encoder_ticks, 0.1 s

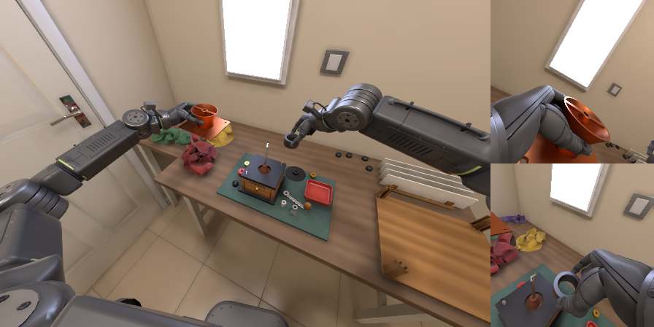R joints 93 41 -82 104 69 -62 76, 578 -59 267, 0 44 -90, 100 0 0, 28, tips 13 11 105, 13 65 105, 5 37 53, -8 35 47, -18 35 43. L joints 57 62 -52 86 142 -29 8, 626 249 291, 15 -96 -23, -98 -12 -15, 63, tips 12 2 105, 17 -81 107, 4 -67 106, -10 -72 102, -24 -88 86. Torso joints 699. Base. Camera 135 15 571, 70 12 -70, 18 -98 0
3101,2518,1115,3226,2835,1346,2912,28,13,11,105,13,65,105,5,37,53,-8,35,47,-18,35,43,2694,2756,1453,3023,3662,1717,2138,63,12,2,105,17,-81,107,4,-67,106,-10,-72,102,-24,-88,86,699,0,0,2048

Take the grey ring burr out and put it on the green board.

3060,2593,1096,3246,2828,1404,2865,13,14,27,103,14,50,102,5,37,53,-8,36,47,-18,35,42,2693,2756,1454,3022,3663,1716,2136,48,14,-13,106,18,-80,107,4,-60,105,-10,-72,102,-24,-86,86,699,0,0,2048
